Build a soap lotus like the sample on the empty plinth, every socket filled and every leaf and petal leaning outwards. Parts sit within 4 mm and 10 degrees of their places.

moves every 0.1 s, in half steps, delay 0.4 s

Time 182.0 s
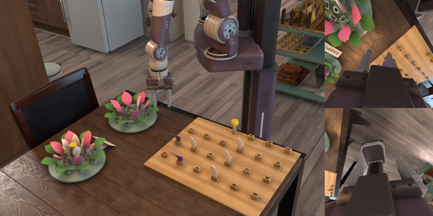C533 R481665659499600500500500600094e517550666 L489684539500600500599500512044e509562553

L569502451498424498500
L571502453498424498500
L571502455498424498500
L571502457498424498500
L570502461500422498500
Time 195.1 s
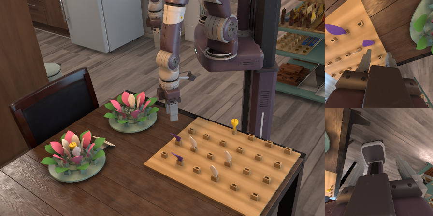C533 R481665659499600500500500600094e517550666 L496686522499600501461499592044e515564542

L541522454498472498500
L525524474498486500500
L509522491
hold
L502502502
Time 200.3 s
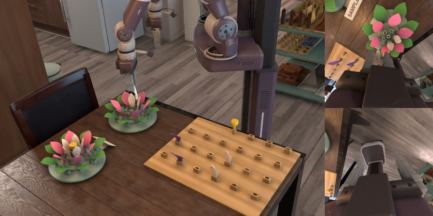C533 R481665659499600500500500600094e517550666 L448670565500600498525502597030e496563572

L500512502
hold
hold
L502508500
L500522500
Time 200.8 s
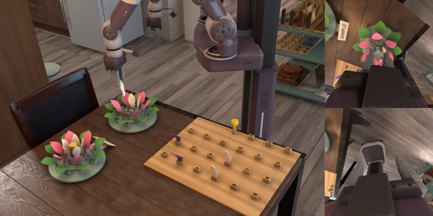C533 R481665659499600500500500600094e517550666 L441674573499600499534501594030e491568575

L500540502502500498500
L500552502
L502552500
L502544500
L504528500
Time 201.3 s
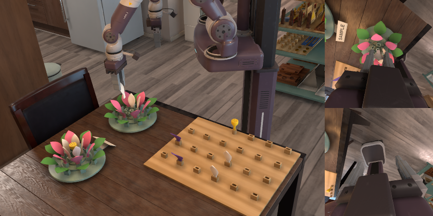C533 R481665659499600500500500600094e517550666 L440681573500600500534500594030e488571575

L504516500
L502506500
hold
hold
hold
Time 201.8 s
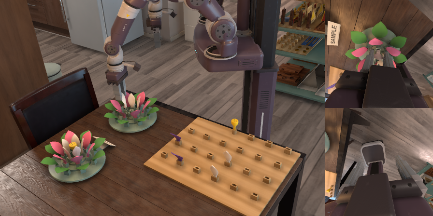C533 R481665659499600500500500600094e517550666 L440690573500600500534500594030e484577574

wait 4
L504500498500498498500
L504502498498498498500
L502508498
L502514500
L502518500
L502518500
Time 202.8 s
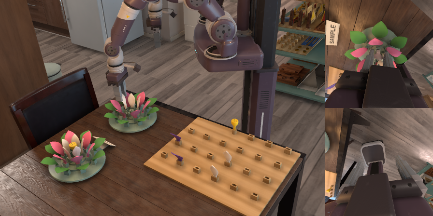C533 R481665659499600500500500600094e517550666 L441690573501600500533500594030e483578574

L502514500
L502508500
L502504500
L502500500
hold
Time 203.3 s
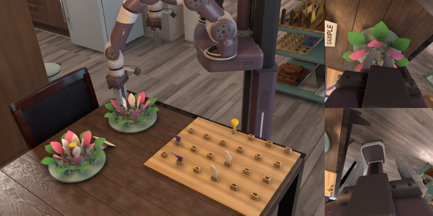C533 R481665659499600500500500600094e517550666 L441695573501600499533500594030e481581574

hold
L502498500500500500510
L502498500500500500504
hold
hold
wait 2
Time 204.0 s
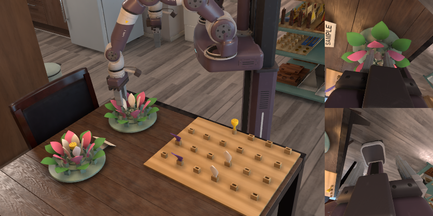C533 R481665659499600500500500600094e517550666 L441695573501600499533500594040e481582574

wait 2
L502482500
L504462496
L518444482
L534436459500496500510
L557456431500486500500
L573482411500474498500
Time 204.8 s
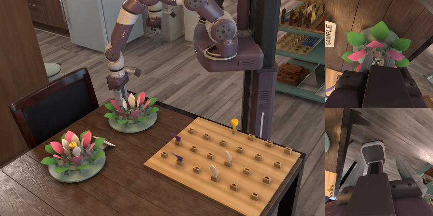C533 R481665659499600500500500600094e517550666 L441692572501600499533500594034e483579574

L582498402500466498500
L584502400500462498500
L584504400498462500500
L584504400498460500500
L584502400498460498500
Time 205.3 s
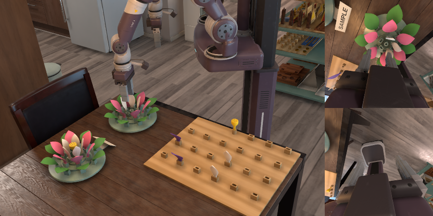C533 R481665659499600500500500600094e517550666 L453683557500600500520500598044e494568563

L584502400498460498500
L584504400498462498500
L582504400498462498500
L582504398498460500500
L582502398498460500500
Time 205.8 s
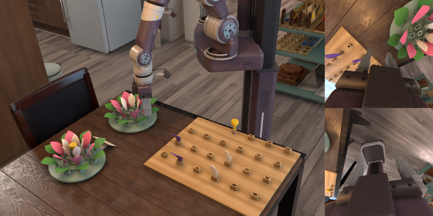C533 R481665659499600500500500600094e517550666 L475684529500600501485499599044e505566547

L584502400498460498500
L584504400498460498500
L582504400496460498500
L582504400496462498500
L582504400498466498500
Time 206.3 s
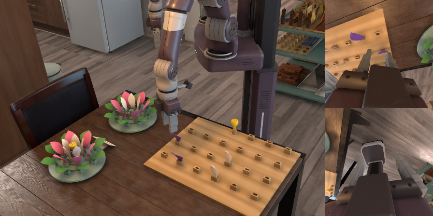C533 R481665659499600500500500600094e517550666 L498685500500600501449499586044e518569531

L580506405498470500500
L564514422498480500500
L548522442498490498500
L525524470498496498500
L509520491
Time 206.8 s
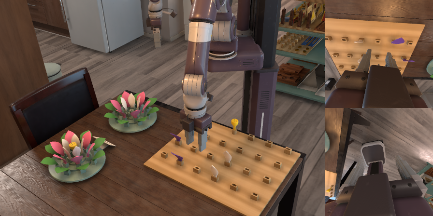C533 R481665659499600500500500600094e517550666 L519687473499600501424499565044e531577517

L502512500
hold
hold
hold
L500508502498500500500
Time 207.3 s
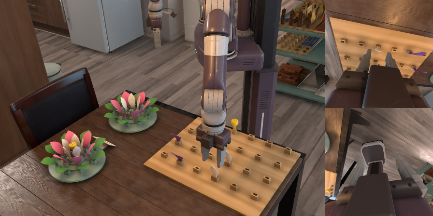C533 R481665659499600500500500600094e517550666 L525692465500600501421500561044e534583511

L500518502496500500500
L500528502
L500534500
L500532500
L500524500
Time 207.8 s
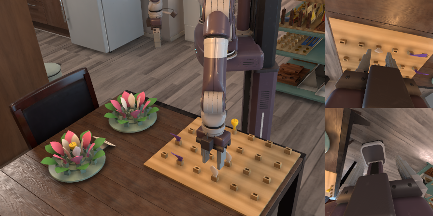C533 R481665659499600500500500600094e517550666 L525694465500600499421501561044e534585511

L502512504
hold
hold
L500498500498500502460
L500498500500500502460
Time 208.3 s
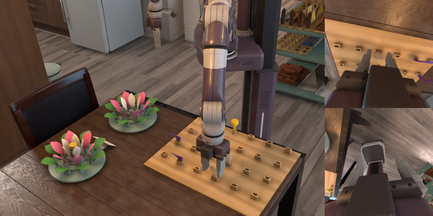C533 R481665659499600500500500600094e517550666 L525702465500600499421501561044e534590509

L502498502500500500468
L502498502
hold
hold
hold
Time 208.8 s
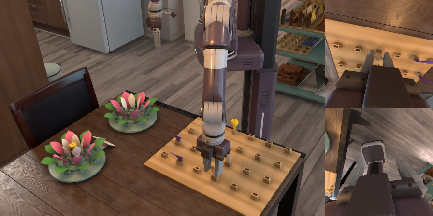C533 R481665659499600500500500600094e517550666 L525701465500600498421501561030e534590509

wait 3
L500480504
L500460502
L500434502
L497416506
L484406525
L463408547
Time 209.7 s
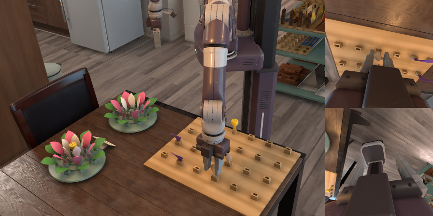C533 R481665659499600500500500600094e517550666 L525696465500600498421501561030e534587510

L441436573
L423468593
L416486602
L416490602502500500500
L416490602
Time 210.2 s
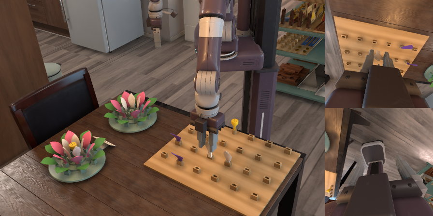C533 R481665659499600500500500600094e517550666 L516676476500600497421502561030e531570522

L415490604
L417490604502500500500
L418490602
L416492602
L415492604
